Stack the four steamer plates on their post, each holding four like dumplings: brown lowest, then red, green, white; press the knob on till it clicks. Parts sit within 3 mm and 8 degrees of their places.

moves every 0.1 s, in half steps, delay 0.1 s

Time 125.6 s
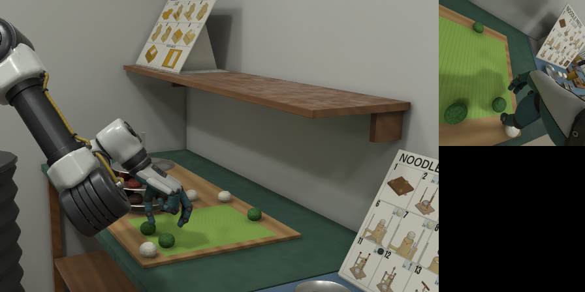C512 R473609567500600500600500494053t515513624i524580626m506580625r490540566l479539560e447572489

hold
R498500504
R498502506
hold
R496498502
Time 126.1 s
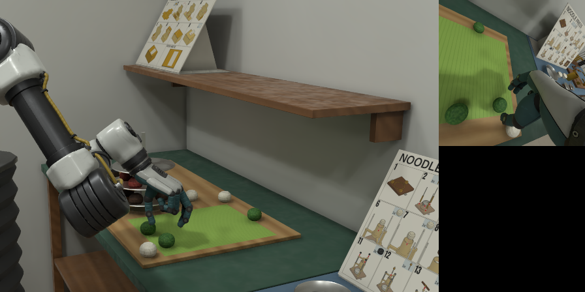C512 R473610568500600500600500494053t515513624i524580626m506580625r490540566l479539560e447573489

hold
R496500502t500504500i500496500m500496500
R496520502t500505500i500495500m500495500
R496542502t500505500i500495500m500495500
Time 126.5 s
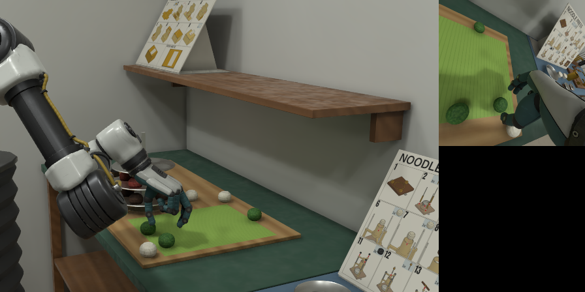C512 R473610568500600500600500494048t515515624i524578626m506578625r490540566l479539560e446574489

R498548500500502498500t500504500i500495500m500495500
R498538502t500504500i500494500m500495500
R498520502t500504500i500494500m500495500
Rt500504500i500494500m500495500
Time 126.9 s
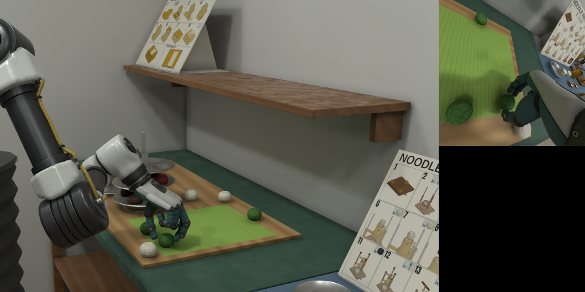C512 R473619568501600500600499493036t515520624i524571626m506571625r490540566l479539560e438579490

Rt500504500i500494500m500495500
Rt500502499i500498499m500499499
Rt501507499i499498499m500498499r500500498l500500498
Rr500500497l501500497
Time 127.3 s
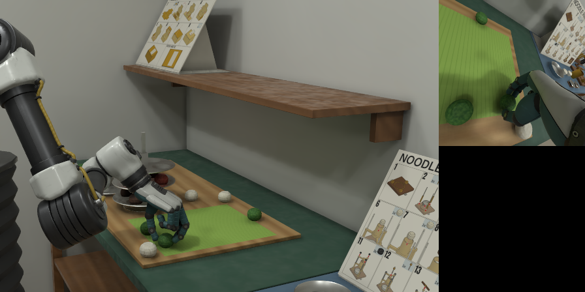C512 R473620568501600500600499493033t515521624i524568625m506569625r490540566l479539560e437579490

Rt501508499i499496499m500497499
R498496502m500496499r500500497l501501497
R498480502t500507499i500495499r500500497
R496460502l500500498
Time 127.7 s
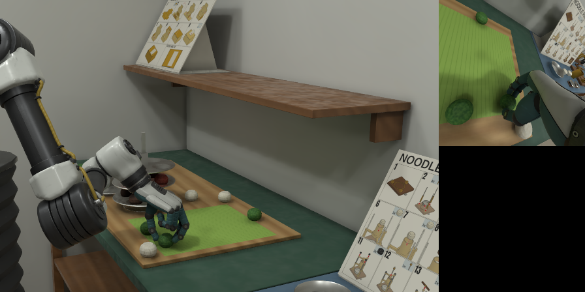C512 R473619568501600500600499493031t515523624i523568625m506568625r491540562l479540556e437579490

R487442521500498498500r499500497l500500498
R473434544500496498500
R458436567500494496500
R451444581500494496500i499497500r500501499l500501499
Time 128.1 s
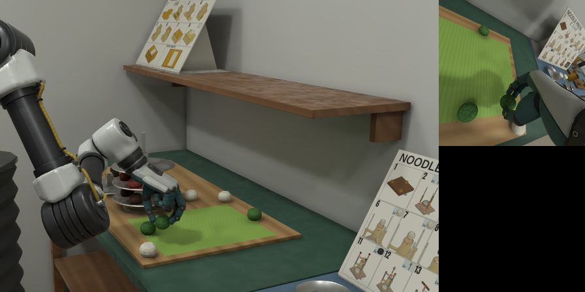C512 R470608573502600501600498495029t515523624i524567625m506568625r490540559l479540553e437581495

R448450590500492496500
R450450592502492496500t501508498i500496499m500497499r500502499l500501499
R452448593502492498500
R454448593500492498500
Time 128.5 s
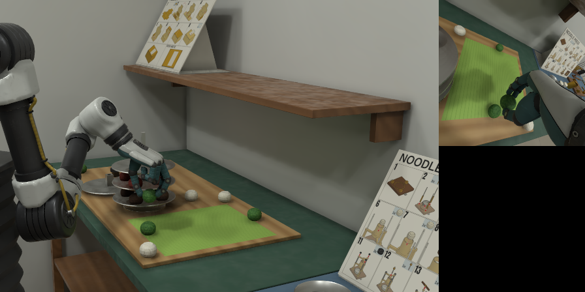C512 R460597592504600501600496500029t515524624i524567625m506568625r490542558l478541552e417591522

R458448593500492500500
R460448593500492502500
R464448597500492504500
R466452598498492504500
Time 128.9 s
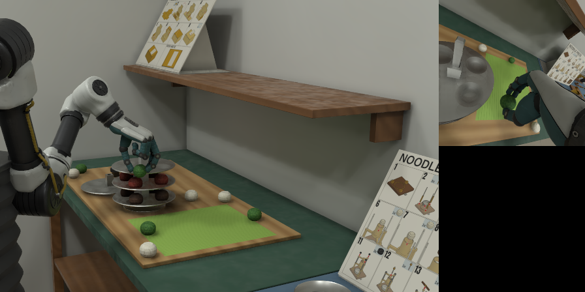C512 R452587612503600501600496506028t515524624i524567625m507568625r490542557l478541552e404587546

R472458586500492504500
R476466568500494504500
R487478541
R493488514
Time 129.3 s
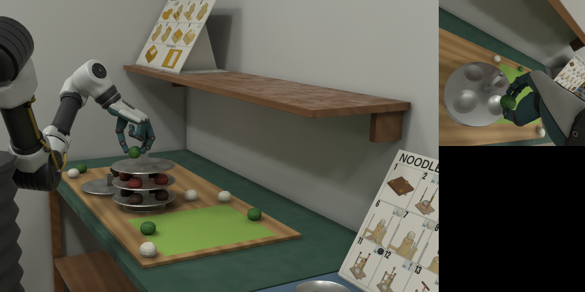C512 R447580629501600500599500510028t515524624i524567625m507568625r490542557l478541552e400578563

hold
hold
hold
hold
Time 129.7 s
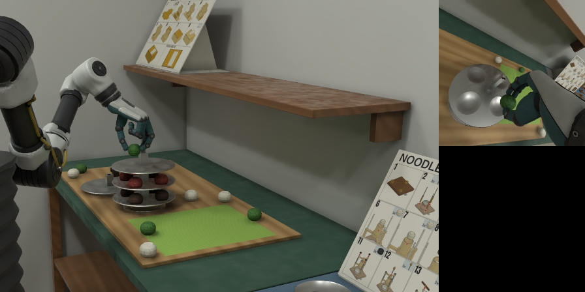C512 R447579629500600500599500510028t515524624i524567625m507568625r490542557l478541552e400577565

hold
R498496494
hold
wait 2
R500530500
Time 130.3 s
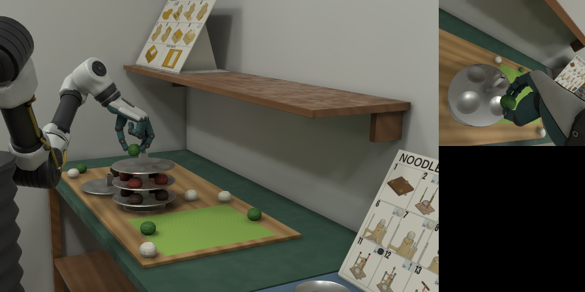C512 R447579629500600500599500510028t515524624i524567625m507568625r490542557l478541552e400577565

R500560500
R498560498
R498536498t502507499i499496499m499496499
R498514498
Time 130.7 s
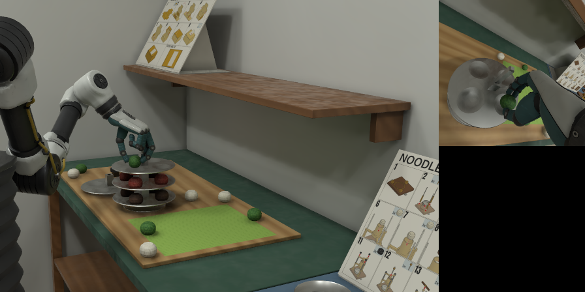C512 R447589629500600500599500510028t515524624i524567625m507568625r490542557l478541552e400580561

hold
hold
hold
hold
hold
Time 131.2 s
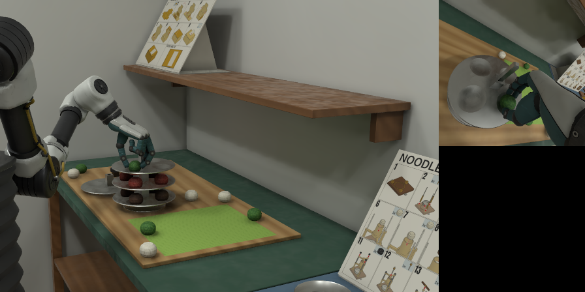C512 R447591629500600500599500510028t516524624i524567625m506567625r490542557l478541552e400580560

R498494498
hold
Rt499507499m500498500
hold
hold
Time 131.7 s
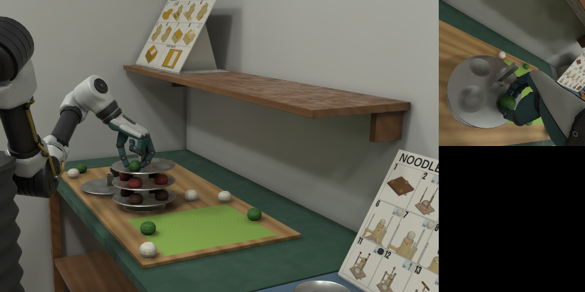C512 R448591629500600500599500510028t515524624i524567625m506567625r490542557l478541552e400580560

Rt500505499i500497499
Rt501502500i500499500m500499500
R498494500t501499500i500501500m500501500
R498488500t501497500i500503500m500503500
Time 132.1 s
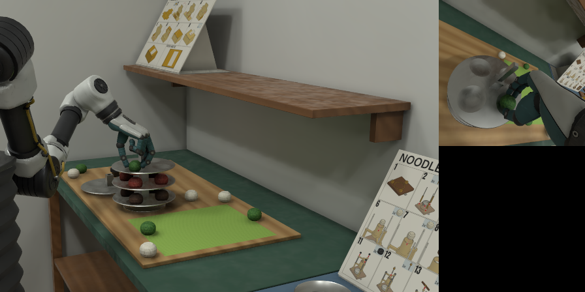C512 R448591629500600500599500510029t515523624i524567625m506567626r490542557l478541552e400580560

R498472498t500495500i500505500m500505500
R499458492500498500500t500490500i500512500m500512500r500498503l500499502
R510470463500492500500t500492500r500497504l501497503
R522492432500486500500r500499506l501497504
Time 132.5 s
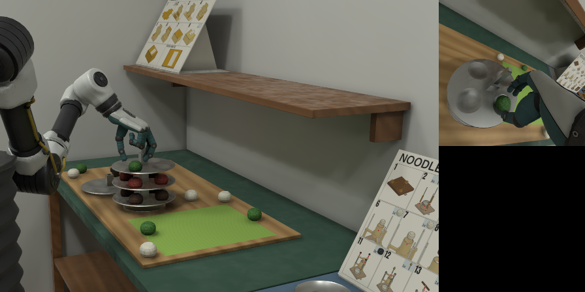C512 R448585628500600500599500511046t515516624i524576625m506577626r490541559l478540553e400579561

R528524412500482500500t500499500
R530542408502480500500r500501503
R528556408500478500500r500500502l500500502
R526562412500478500500r500500502
